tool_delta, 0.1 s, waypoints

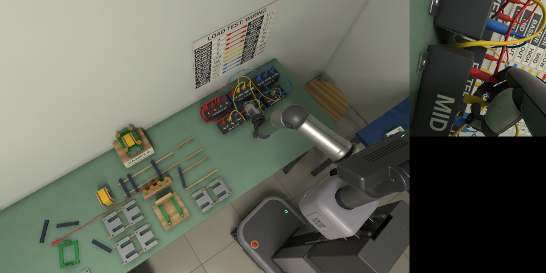R 258 1269 735, 34 47 82, -83 -27 49, 1, tips 10 29 90, 16 46 92, 5 38 52, -8 36 47. Base. Camera 1329, 1 92 40, 100 -1 0

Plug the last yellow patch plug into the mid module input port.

R511496506500500500499t506517490i504483488m500500500r500500500 B500499500
